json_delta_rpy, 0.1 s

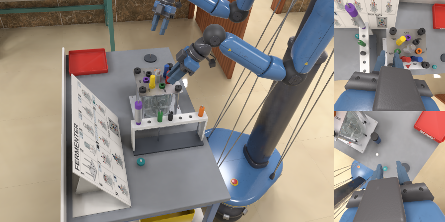R 474 -302 228, 33 27 -90, 64 -77 0, 40. L 510 84 261, 56 -11 -82, -20 -98 0, 25. Base. Camera 778 895 959, -21 -66 -72, -97 24 7

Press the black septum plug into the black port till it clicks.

{"left": {"position": {"x": 3.1, "y": 22.8, "z": -4.1}, "rotation": {"roll": 0.3, "pitch": 1.6, "yaw": -3.2}}}
